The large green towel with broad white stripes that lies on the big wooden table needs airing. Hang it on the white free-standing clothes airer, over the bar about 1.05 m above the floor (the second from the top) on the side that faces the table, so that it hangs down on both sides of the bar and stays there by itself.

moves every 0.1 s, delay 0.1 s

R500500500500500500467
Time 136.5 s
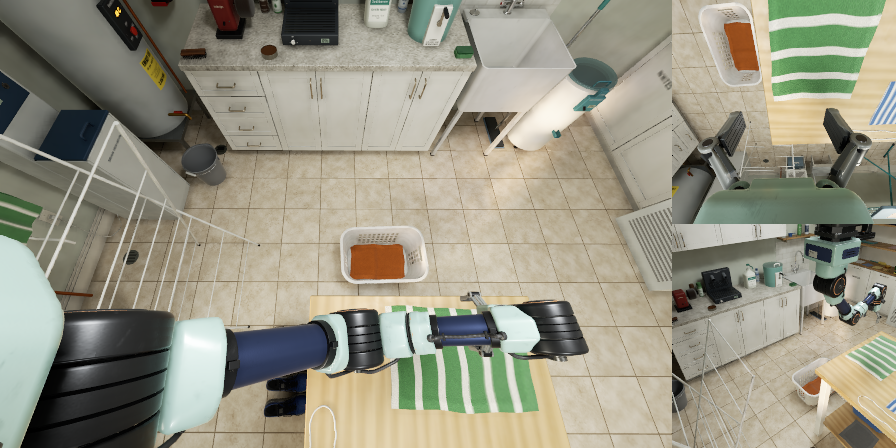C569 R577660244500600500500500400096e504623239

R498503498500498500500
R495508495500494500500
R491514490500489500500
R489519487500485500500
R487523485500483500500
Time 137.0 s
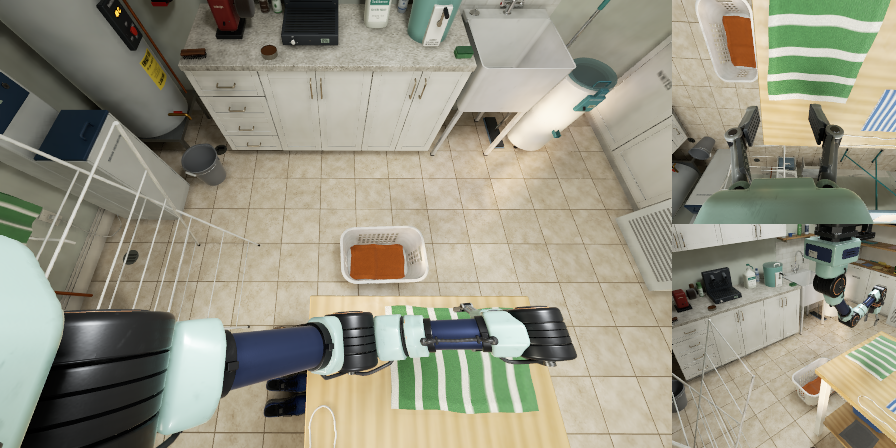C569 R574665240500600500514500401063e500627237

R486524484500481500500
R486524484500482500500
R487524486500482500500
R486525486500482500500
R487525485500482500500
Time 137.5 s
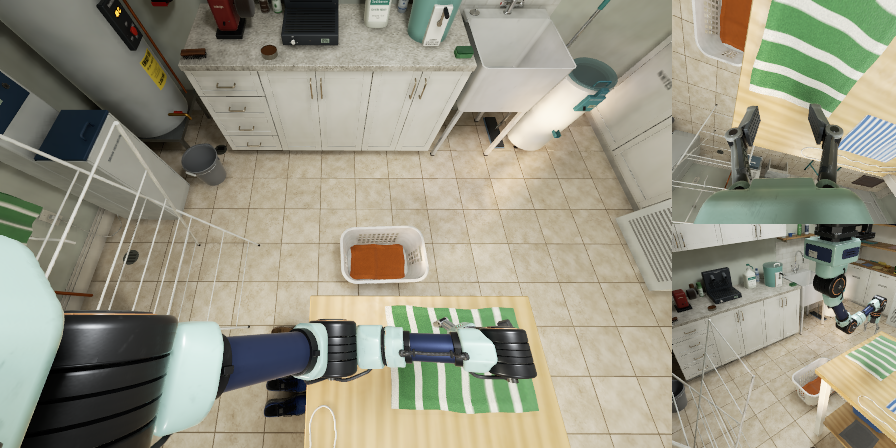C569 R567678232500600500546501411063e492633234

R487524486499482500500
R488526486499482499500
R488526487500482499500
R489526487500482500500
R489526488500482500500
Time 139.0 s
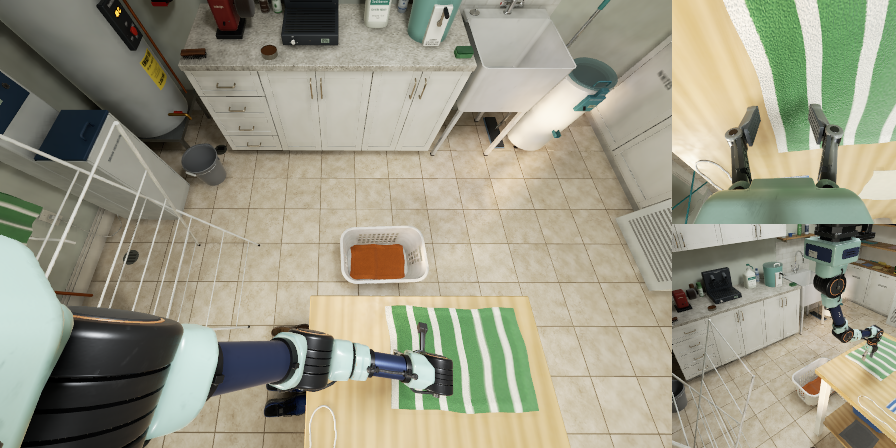C569 R553721217500600500599500488063e481638228

R500514499500492500500
R500508500499495499500
hold
R499501501500499500500
hold
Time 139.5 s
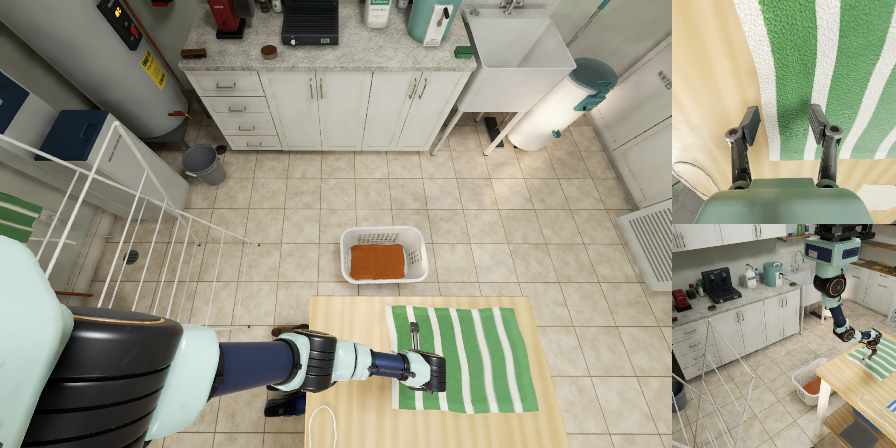C569 R552725217500600500600500496063e483637228

hold
R500499500
hold
Re498506500
Re496511501
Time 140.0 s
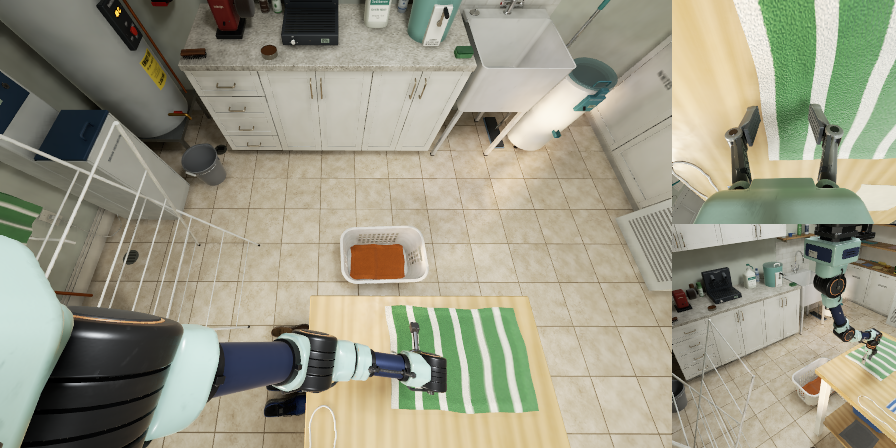C569 R553725217500600500600500497063e483638228

R500501500e496513501
Re498508500
hold
hold
R501500500
R506501499
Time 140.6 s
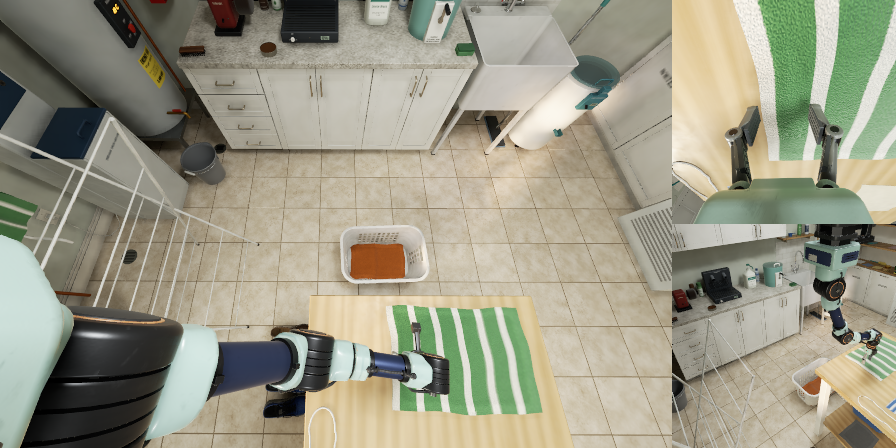C569 R556718219500600500600500496063e485635231

R511502499500499500500
R514504498500498500500
R512505499500498500500
R507503499
R503501500
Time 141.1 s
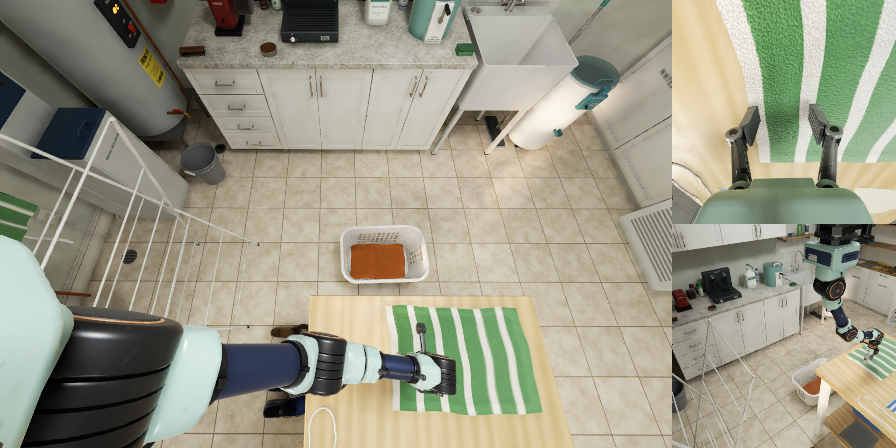C569 R562720217500600500600500499063e492631228

hold
hold
hold
R500502500
R500505500
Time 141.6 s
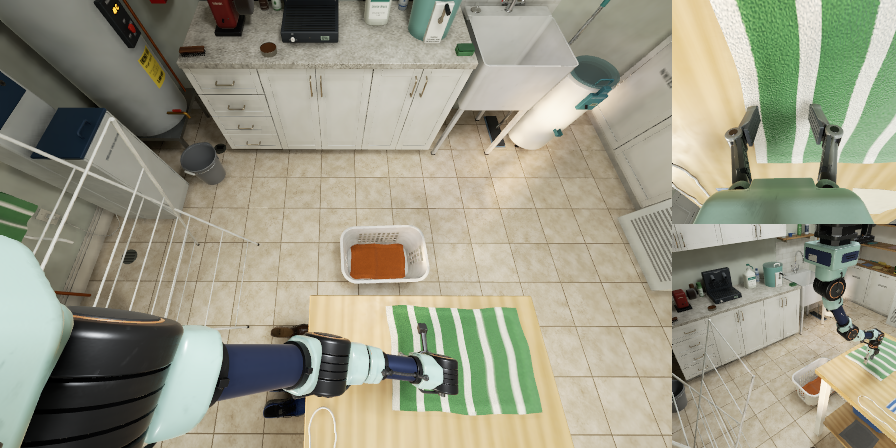C569 R562720217500600500600500499063e494631228

R500506500
R500506500
R499507500
R500507500
R500507500
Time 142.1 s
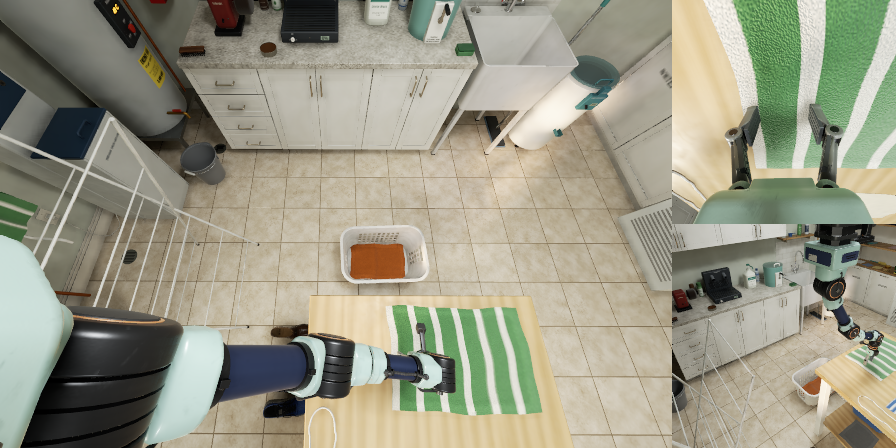C569 R562724217500600500600500499063e496629227

R501507500
R500507500
R500507500
R500507500
R500507500
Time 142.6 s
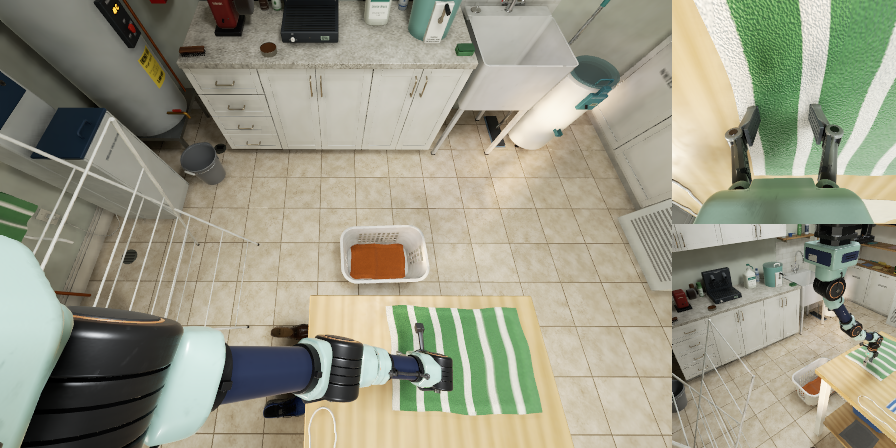C569 R562727217500600500600500499063e499627227

R500500500
R499499500
hold
hold
R499501500
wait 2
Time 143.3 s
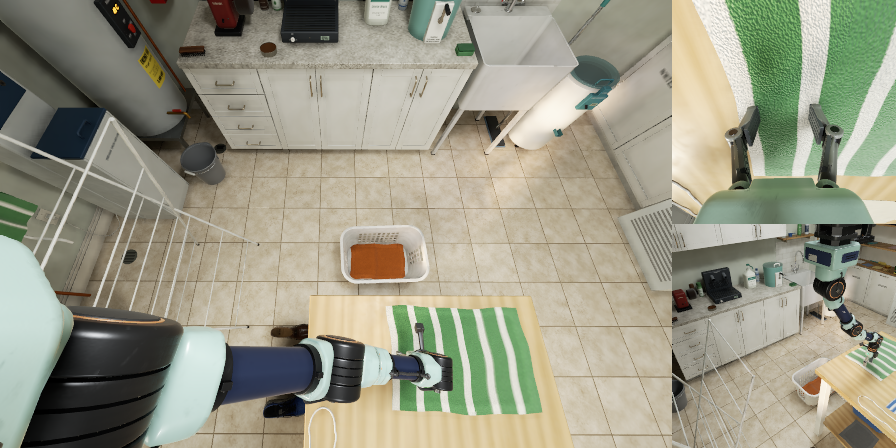C569 R563727217500600500600500499063e500627227

hold
R499502500
R499503500
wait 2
R498502500500500500490
R498502500500500500490
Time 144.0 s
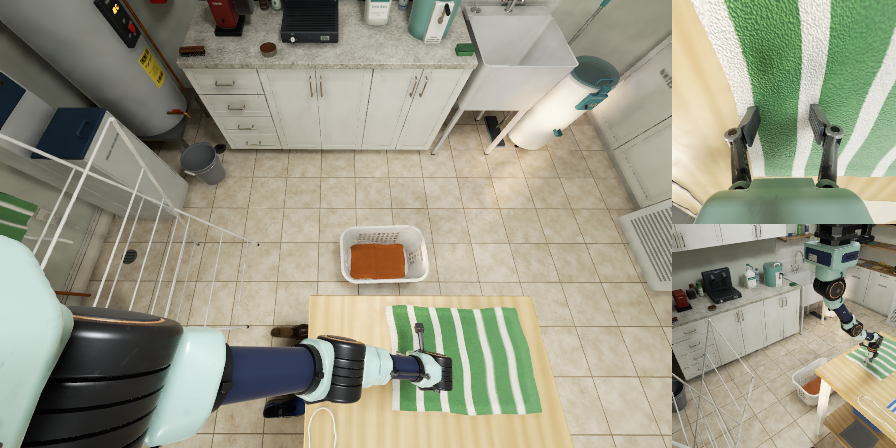C569 R563728217500600500600500499064e500626227

R498502500500500500490
R498503500500500500490
R497504500500500500490
R497504500500500500490
R496503501500500500490
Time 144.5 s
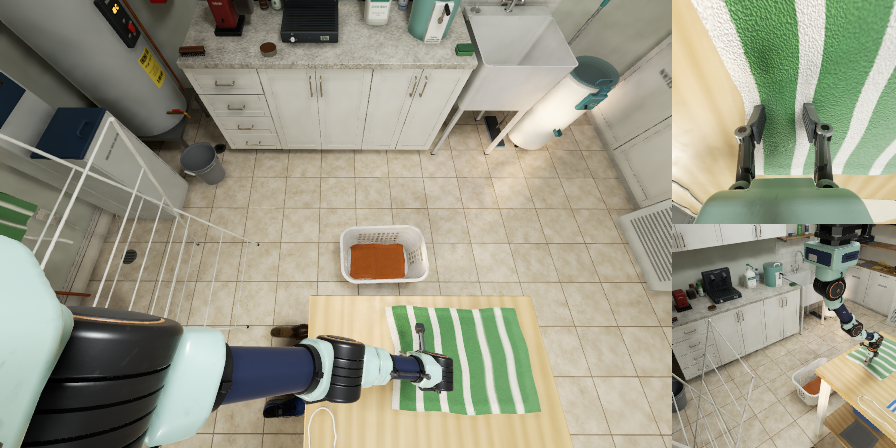C569 R563727217500600500600500499048e500626227

R496503501500500500490
R496504501500500500490
R497504501500500501490
R497503501500500501490
R497503501500500500490
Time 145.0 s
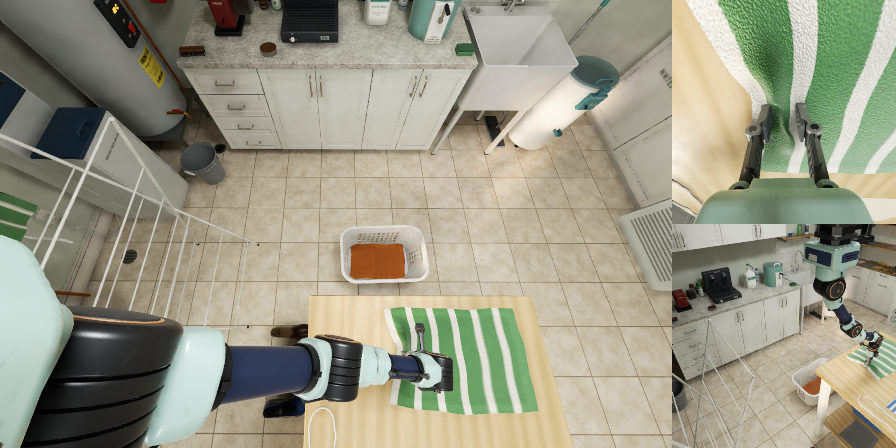C569 R563727217500600500600500499028e499627227

R496503500500500500490
R497503500500500500490
R497503500500500501492
R497503501500500501494
R497503501500500500495
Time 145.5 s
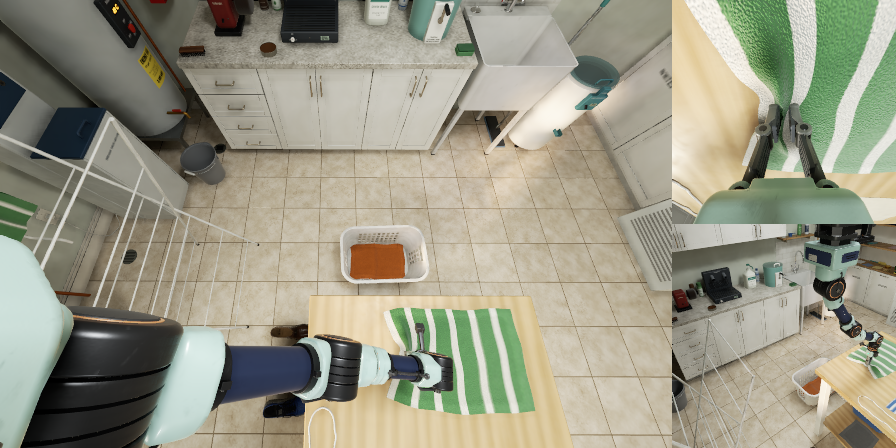C569 R563726217500600500600500499009e499627227

R496503500
hold
hold
R499500500500500500500
R501495500500500499500
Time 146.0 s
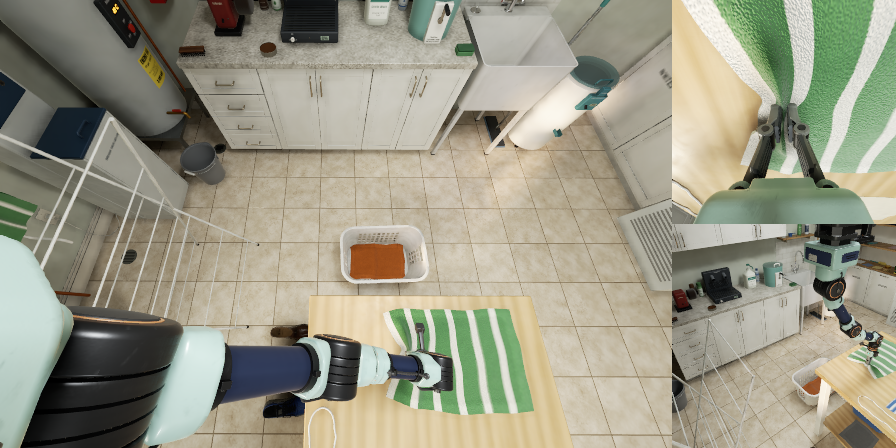C569 R563726217501600500600499500007e498628227

R503490499500500497500
R506479499499500493500
R507468501499500489500
R503456505498499485500
R498449508498498483500
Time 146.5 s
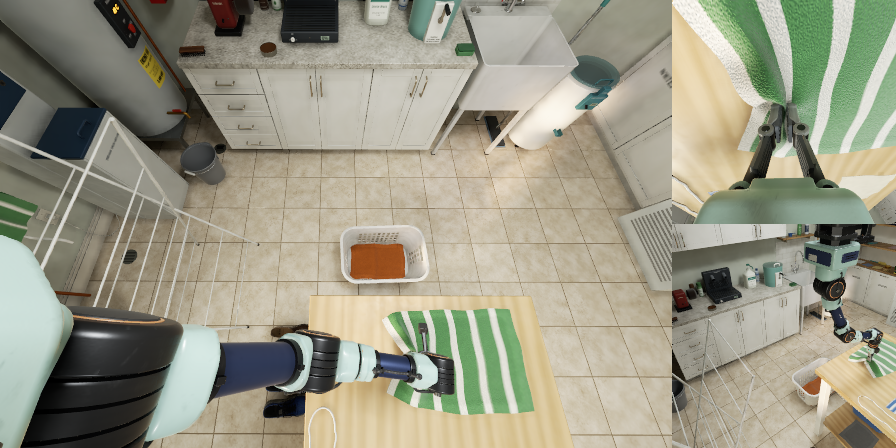C569 R566713217516599498599484500006e483636230

R490448513498498482490
R486449517498498480500
R483453521498497480500
R483454523499495480500
R482456525500494480500
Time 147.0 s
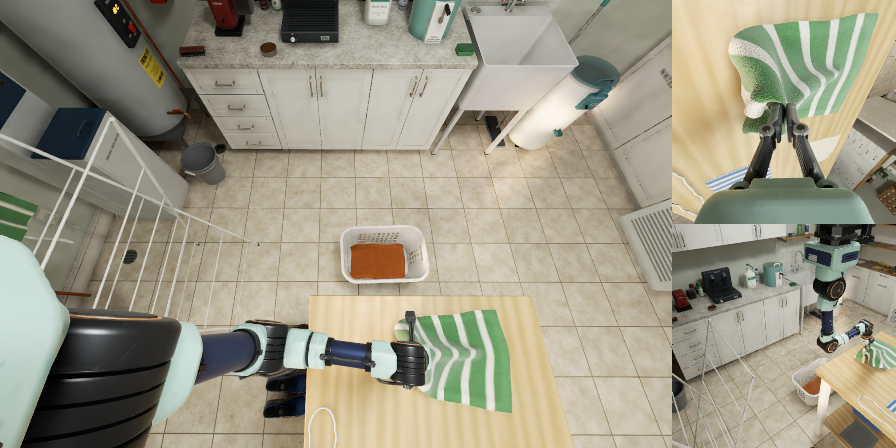C569 R559687226548588497588452507005e455642234

R482458527501494481500
R482459530501494481500
R483460531502493481500
R481461533503491481500
R481462534503490482500
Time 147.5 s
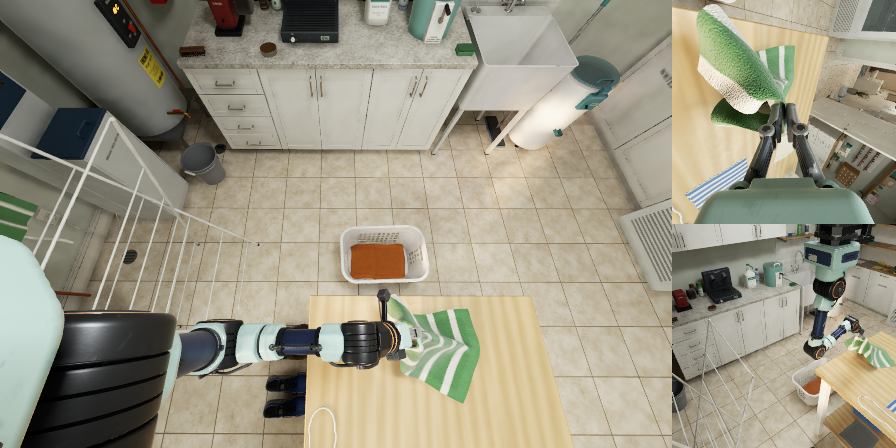C569 R549666242574567506566426514005e431641233

R480463535504490482500
R479462536505489482500
R477464537506488484500
R476465538506487485500
R473466538506486485500
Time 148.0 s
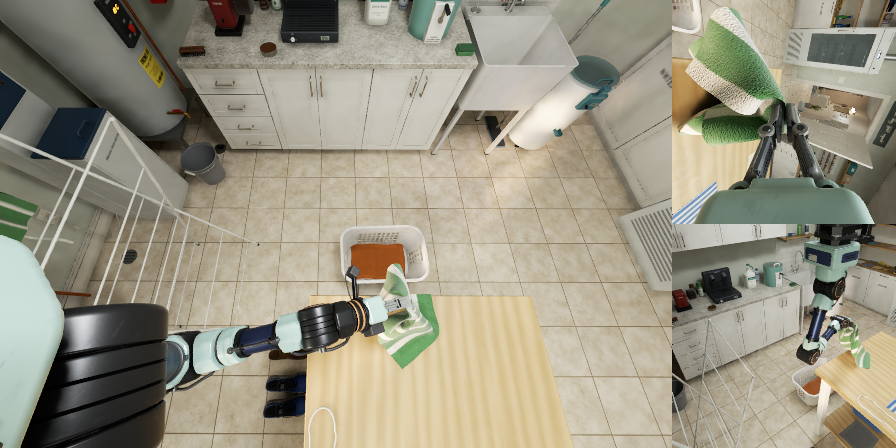C569 R539649258586546523543411518005e417636227

R471468538507486486500
R468470539508485487500
R466472539508483488500
R463474538507482490500
R461476537507482491500
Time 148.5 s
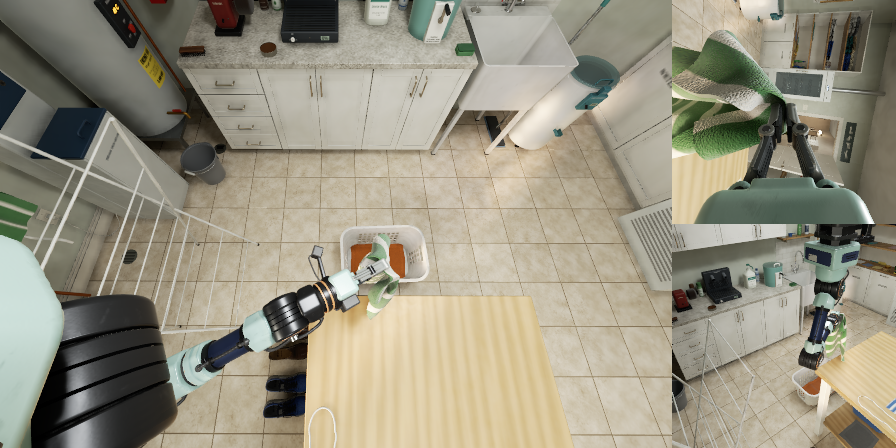C569 R523634277584523549518403514005e408629213

R459479535508482492500
R457481533508481494500
R454483531507481495500
R454485529507481495500
R452487526506480496500
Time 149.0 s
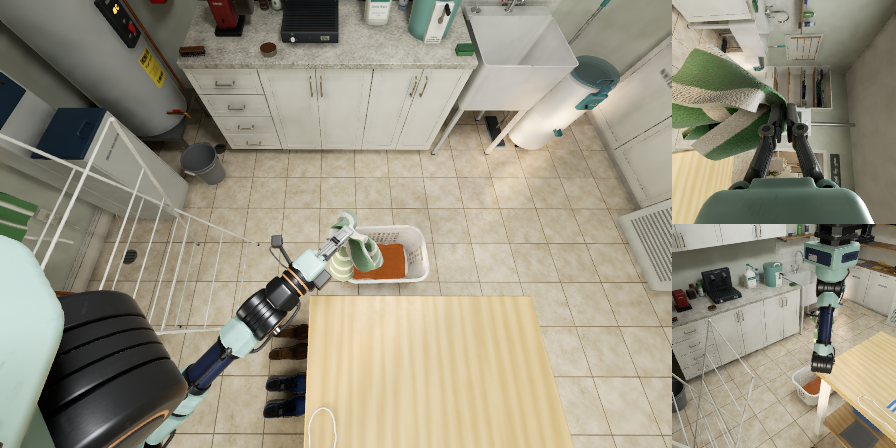C569 R500623294564506577503400505005e412622192

R451489524506480497500
R449491521506479498500
R450492518505480498500
R454494513504481498500
R460495510503484499500e529495483
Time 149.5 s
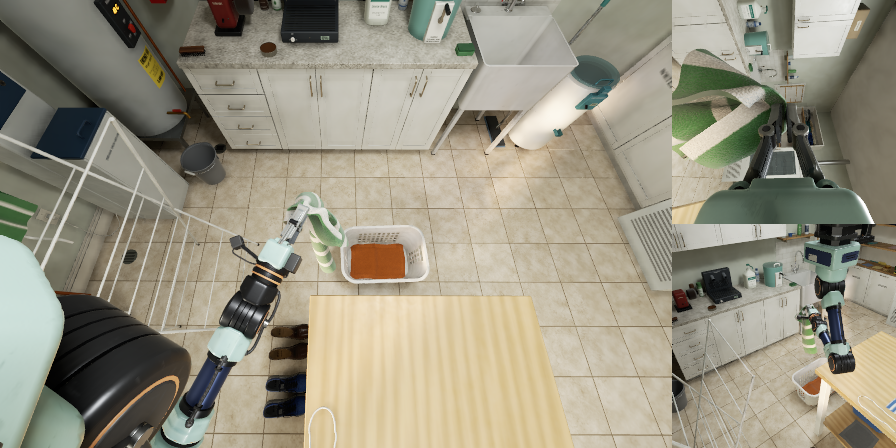C569 R478619302538498592500400498005e423619180

R469497507502487500500e524492489
R477497504502491500500e518491493
R486501502501494500500e510499496
Re503500499
hold
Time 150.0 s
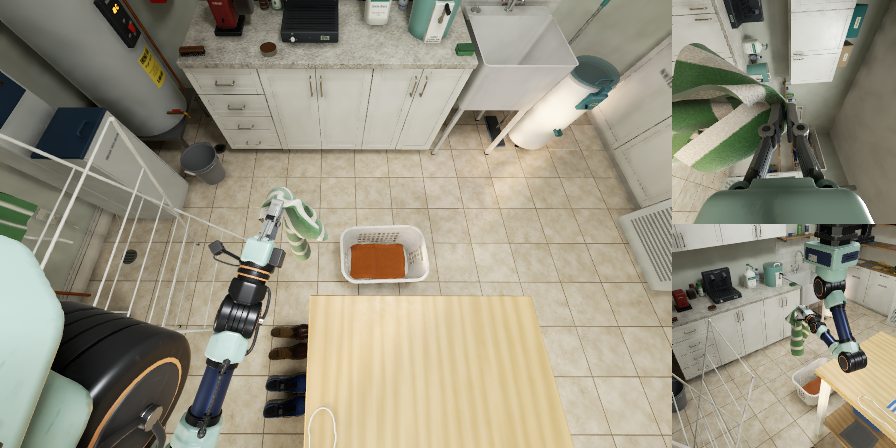C569 R467618307524496597501400495005e434617177

hold
R500500500501500499500
B500501501
B500504507
R500499501 B501509516
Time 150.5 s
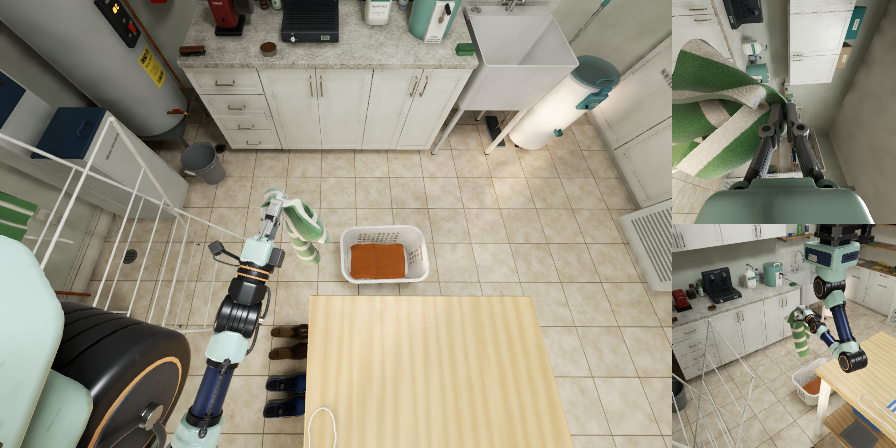C569 R467618307524495597500400495005e434617177

B501515527
B501521536
B501526545
B501531554
B501535561
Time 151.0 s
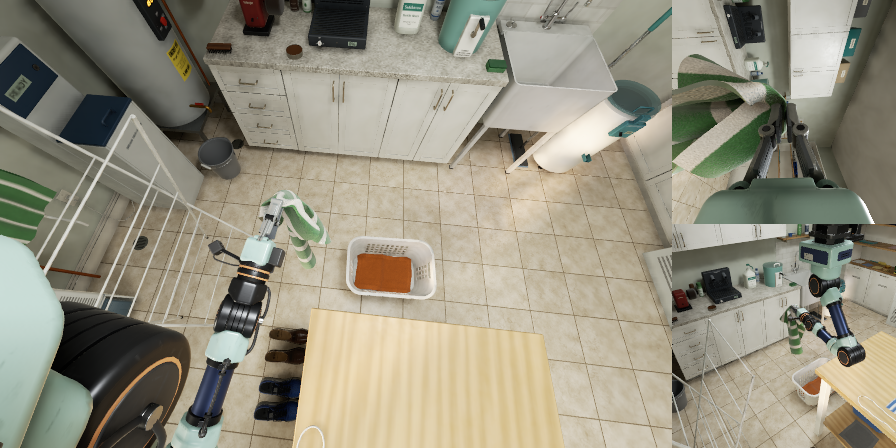C569 R461620309521495598500400495005e430619176

B501539567
B501542572
B501544577
B500546581
B500548584
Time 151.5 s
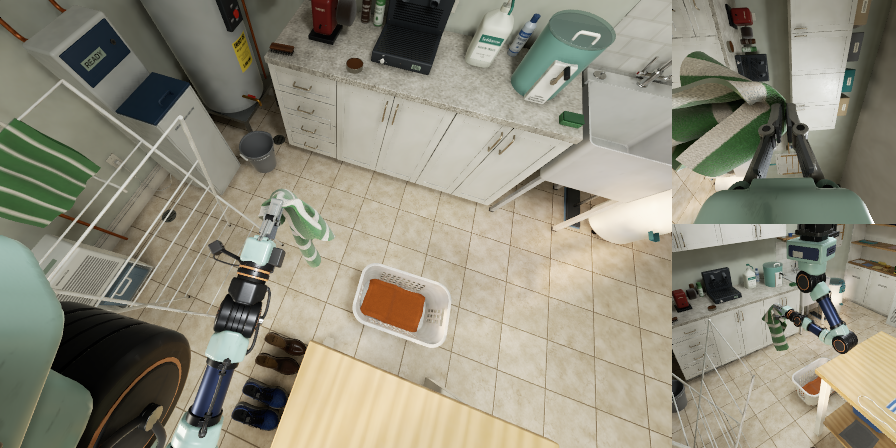C569 R466617311521495598500400495005e435616178

B500549585
R499500500 B500548584
B500548584
B501547582
B501544576
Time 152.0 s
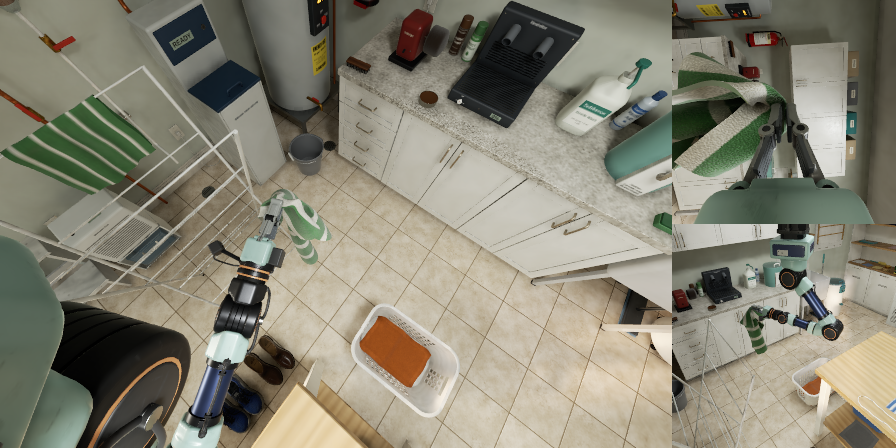C568 R465618310521495598500400495005e434617177

B501542572
B501537565
B501533558
B501530553
B501525543
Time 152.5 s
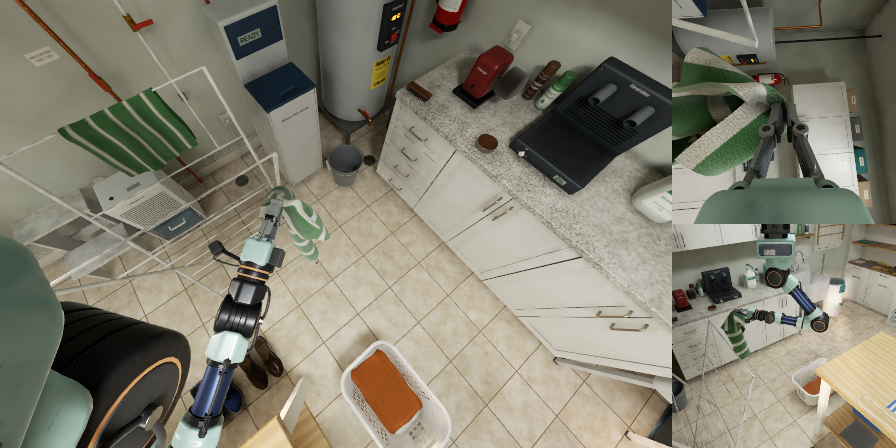C569 R471618306522495597500400495005e440617173

B501519534
B500514524
B500508514
hold
hold
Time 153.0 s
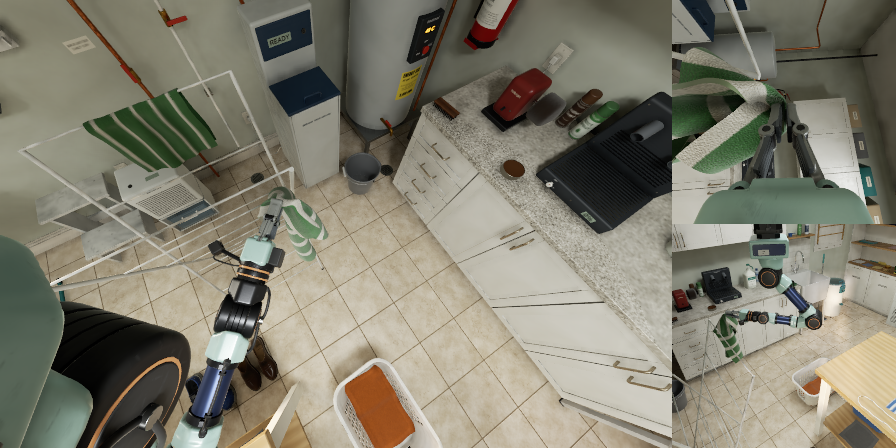C568 R468618306523495597500400495005e437617175

hold
hold
hold
hold
hold
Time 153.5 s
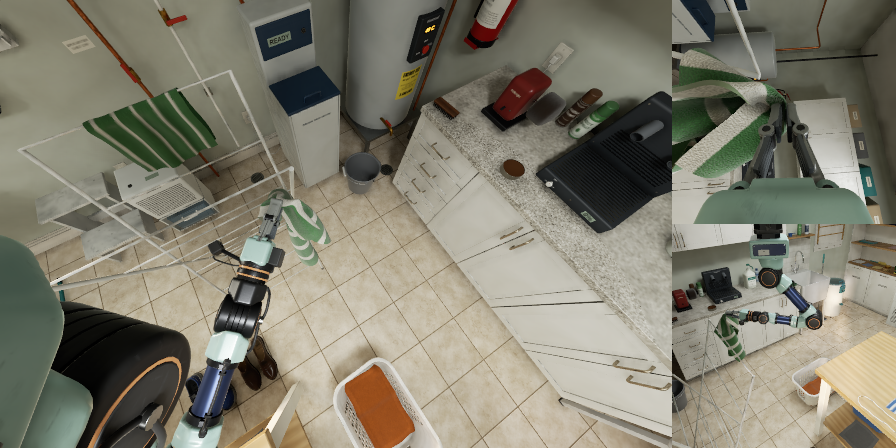C568 R468618306523495597500400495005e437617175

hold
hold
hold
hold
hold
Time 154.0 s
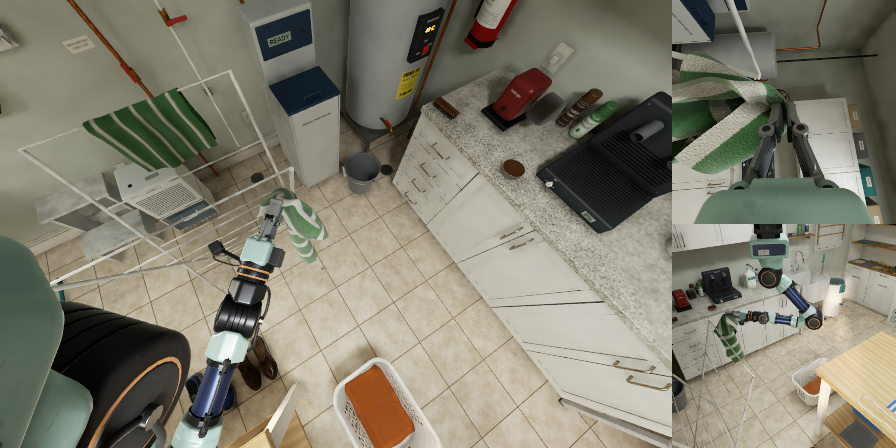C568 R468618306523495597500400495005e437617175

hold
hold
hold
hold
hold
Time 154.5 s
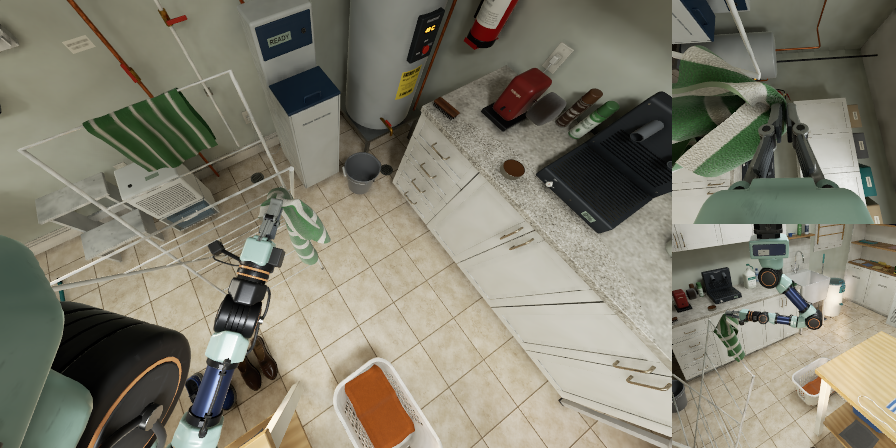C568 R468618306523495597500400495005e437617175

hold
hold
hold
hold
R493509501500497500500
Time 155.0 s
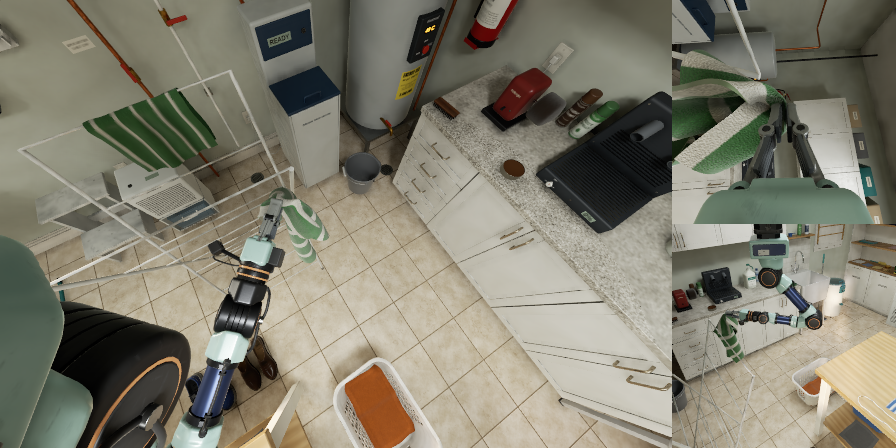C568 R468618306523495597500400495005e437617175

R484519502499494500500
R473530502499489500500
R465536502498486500500e529501498
R461539501498484500500e529503501
R458539500498482499500e530505505
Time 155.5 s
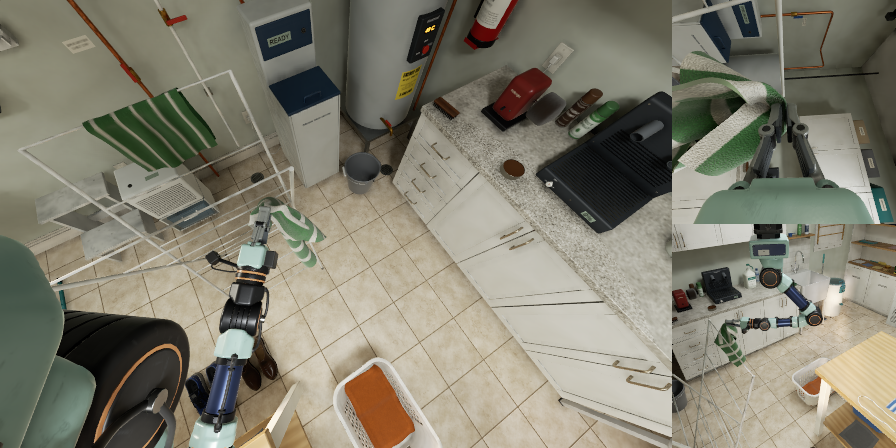C568 R455634306505497600501400497005e450618174

R455538498498481499500
R453537497498481500500
R451534495498480500500
R449530495498480499500
R447525497498480499500
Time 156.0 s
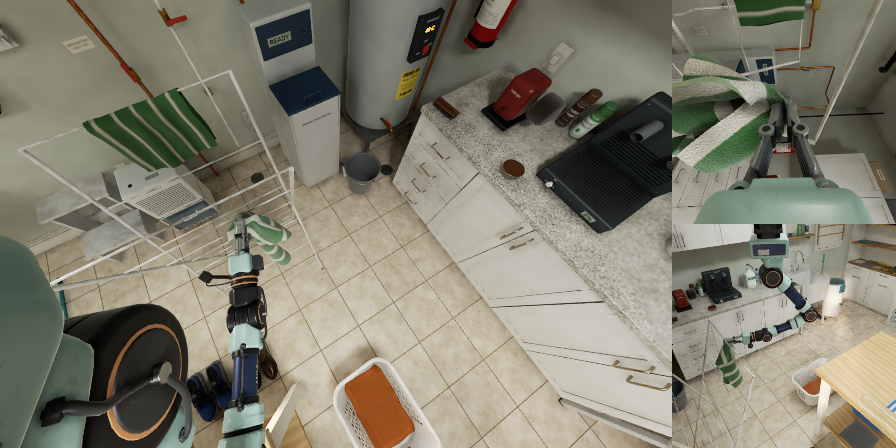C568 R432652304472500596501400500005e467622181

R445521502498480499500
R446515512498484498500
R448510523498487498500
R454507533497491498500
R461506540497495498500
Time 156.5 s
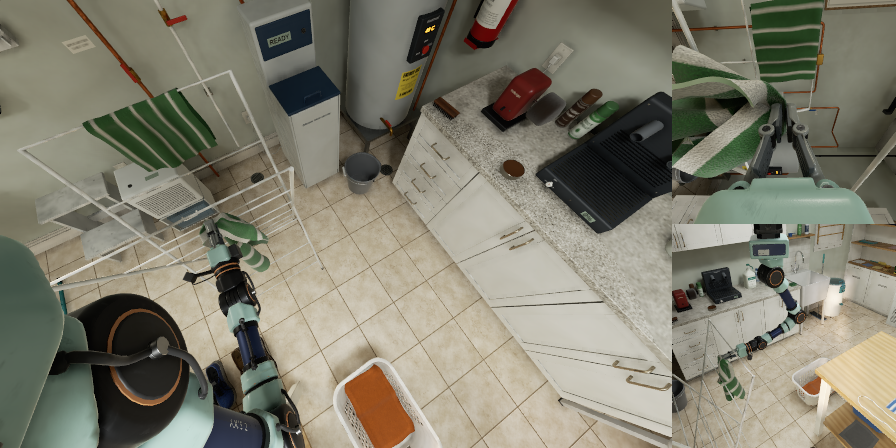C568 R409659311450503587498400502005e474630196

R466506545496498497500
R469507547494499496500
R471511546493500495500
R472516547491500495500
R475522542488500493500
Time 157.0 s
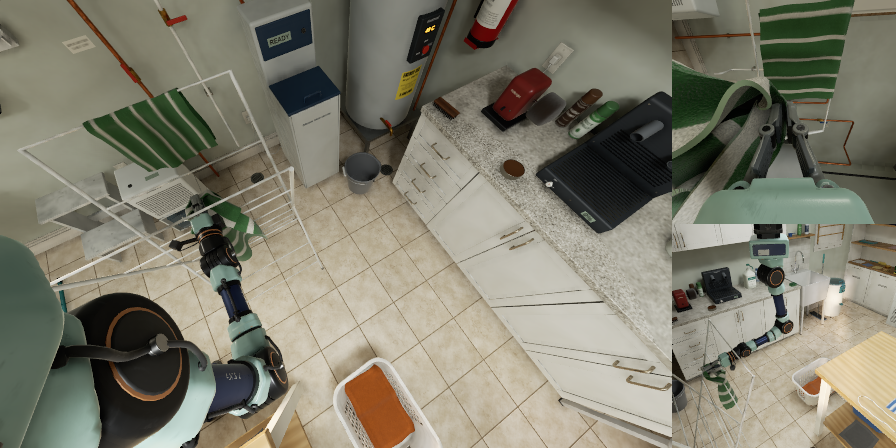C568 R392664334448513585493401511005e462641218

R477527538485500491500
R483530530484500490500
R488532522483500490500
R492532513483500490500
R494532509482500490500
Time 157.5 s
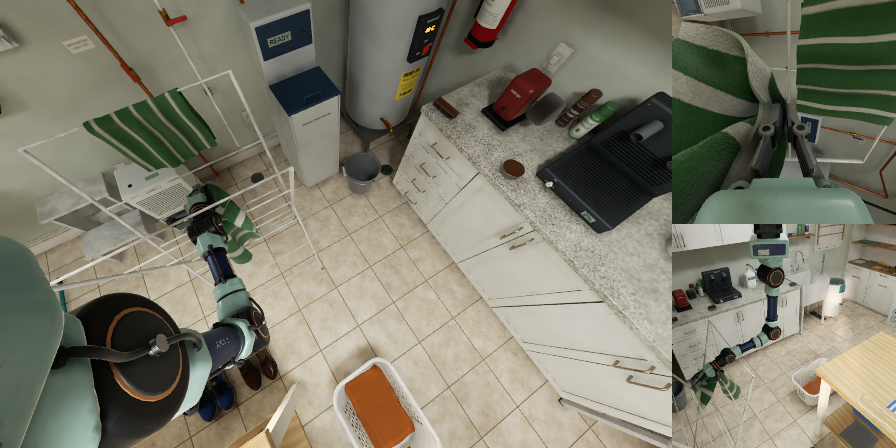C568 R382680350453543577477410536005e450643239

R497530504483500490500
R499530502483500490500
R501529499482500489500
R503526497483500489500
R503524495483500490500
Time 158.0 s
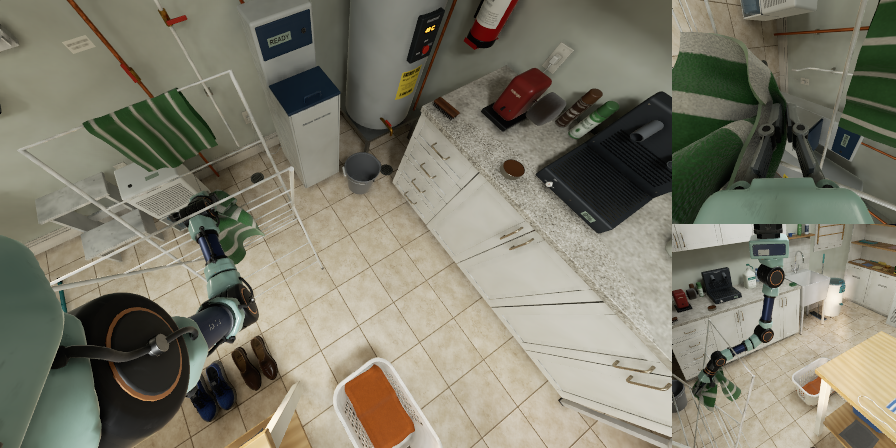C568 R381695351463571560463430561005e442641251

R504524493483500490500
R505522492483500490500
R506520491483500490500
R505517491485500491500
R505514492487500492500
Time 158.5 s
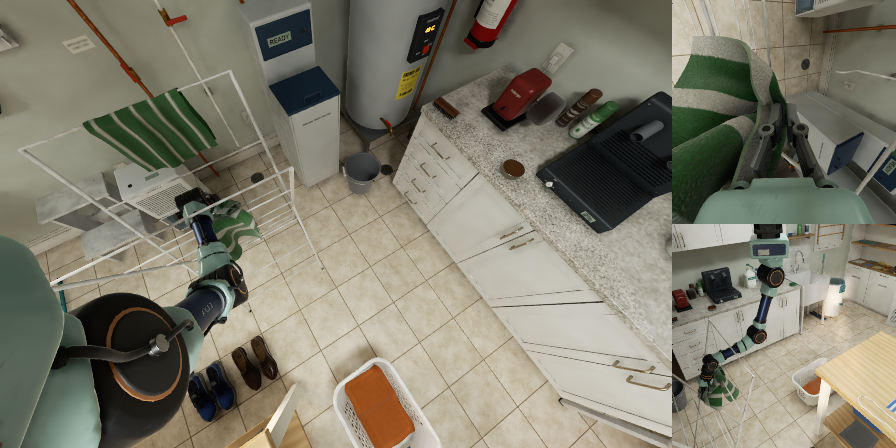C568 R384707347478591536453458577005e436638262

R504511493490500494500
R503508495492500495500
R502505497
R501502499498500499500
hold
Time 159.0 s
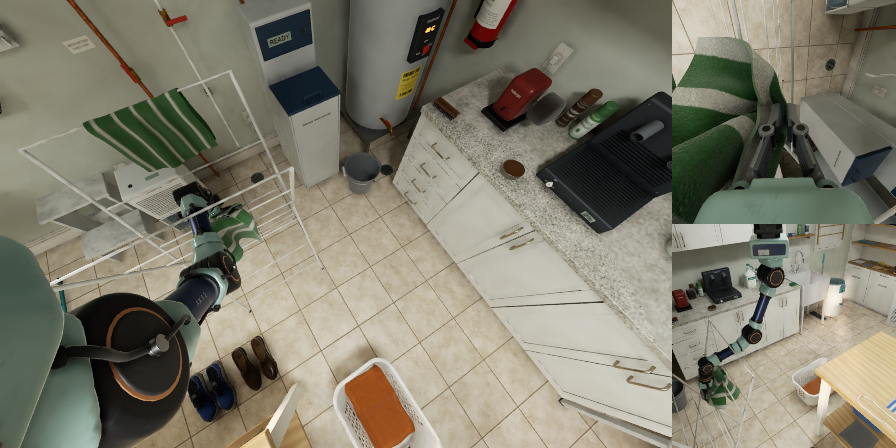C568 R386711345486596523450473582005e432634268

hold
hold
R500500500500500500540
R500500500500500500540
R500500500500500500540
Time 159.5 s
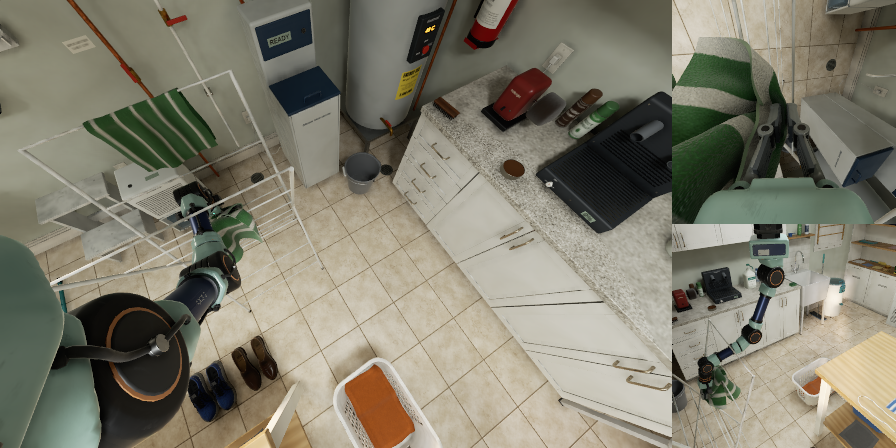C568 R386711345486596523450473582014e432634268

R499500500500500500535
hold
hold
hold
hold
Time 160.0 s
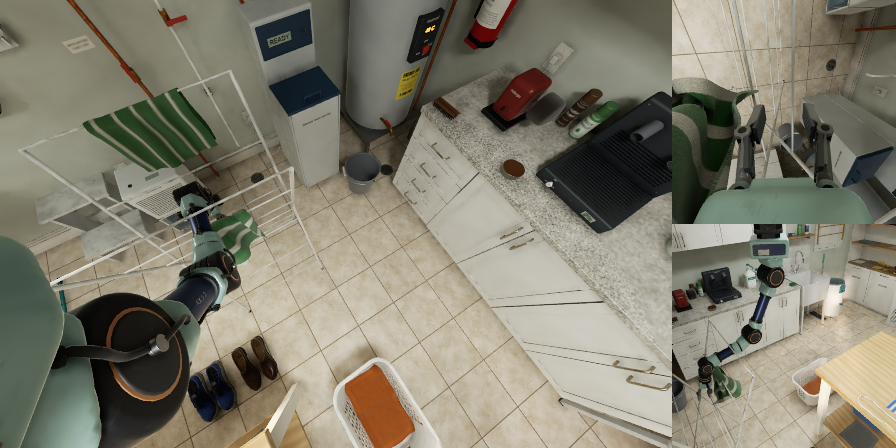C568 R385711345486596523450473582049e432634269

hold
hold
hold
hold
hold
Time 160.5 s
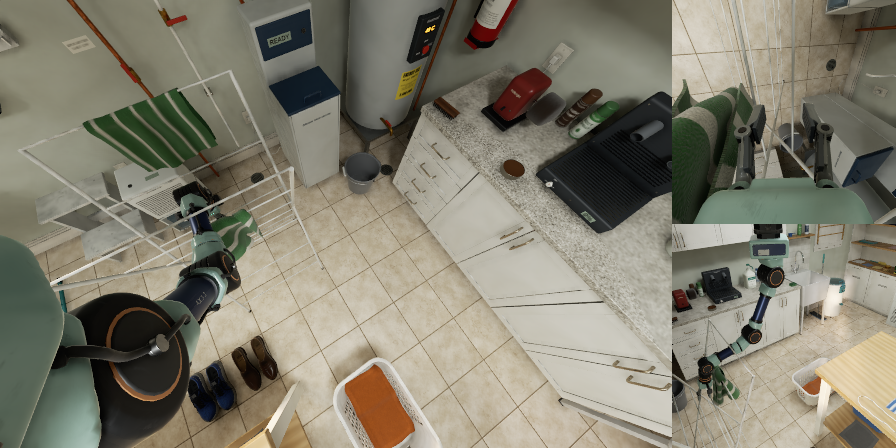C568 R385711345486596523450473582048e432634269

hold
hold
R499496503503500502500
R497491506507500504500
R495486508511500506500
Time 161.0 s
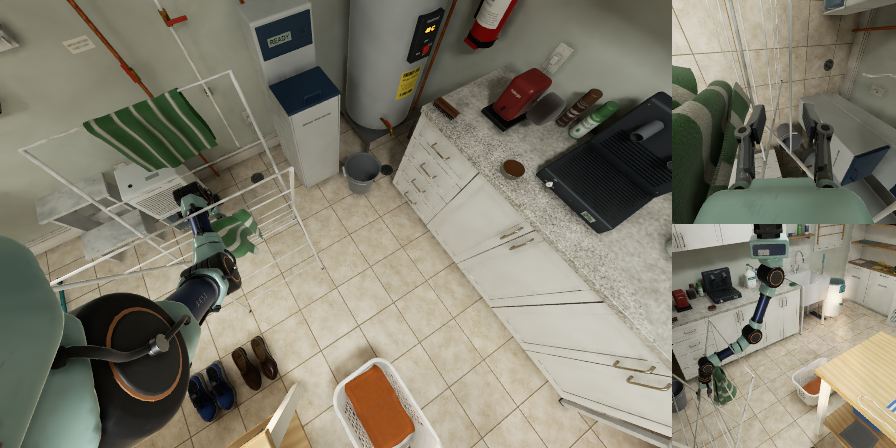C568 R385710345484595526450470581048e432634268

R493482511514500509500
R493480511516500510500
R494479511517500510500
R494478509517500510500
R496476508517500510500
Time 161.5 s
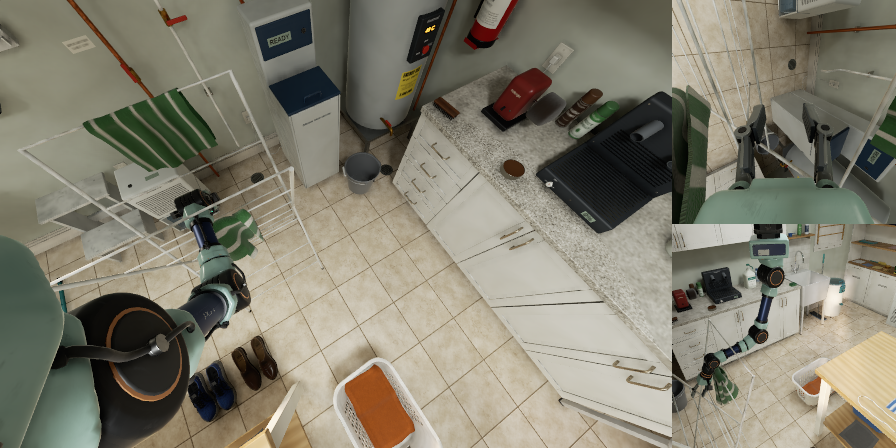C568 R382700351470582549457443570048e438639259

R497475506516500510500
R497473504517500510500
R499472502517500510500
R501471499516500510500
R503469495516500510500
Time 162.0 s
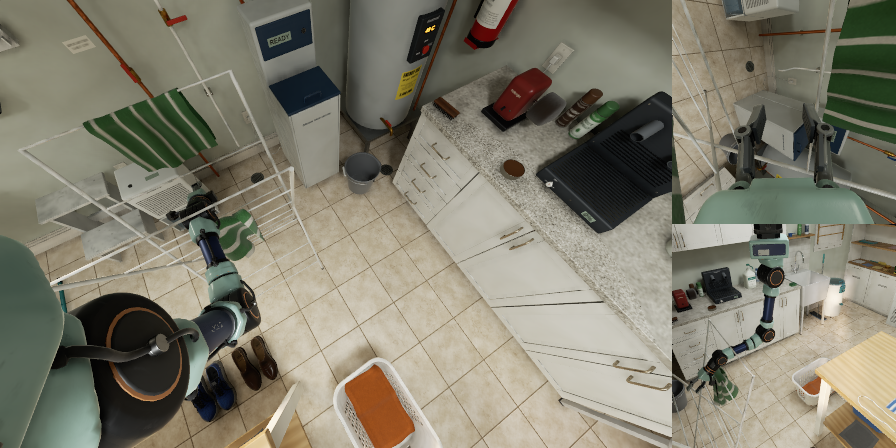C568 R381685353457556571471417547048e445642247

R504468491517500510500
R508467486517500510500
R512466480516500510500
R518468471515500509500
R522472464514500508500
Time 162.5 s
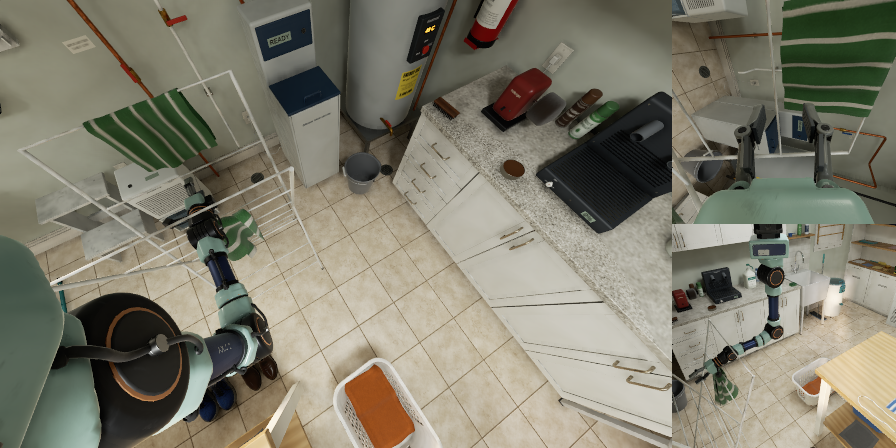C568 R385669346450529582485404525048e452643235

R524478460512501507500
R526482457510500506500
R526487455507500505500
R527491454506500503500
R528493454505500502500
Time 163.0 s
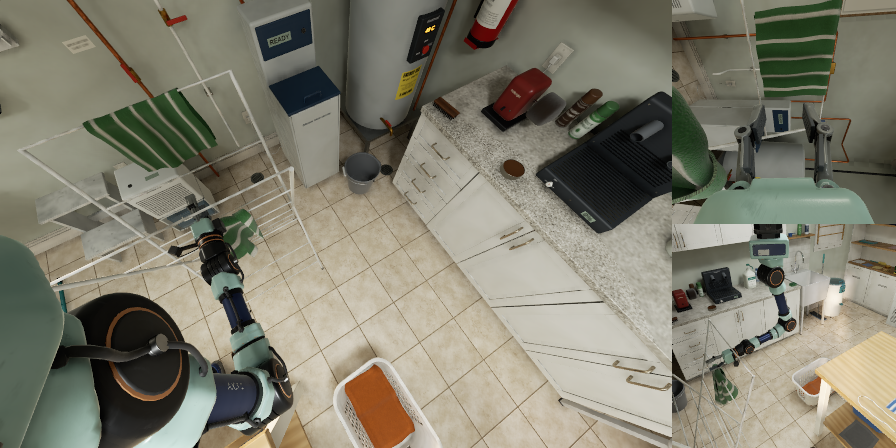C568 R398659324448509585496400508048e466639213

R527495455503500502500
R528496454502500502500
R527498455502500501500
R525499459502500501500
R520499466e519477477
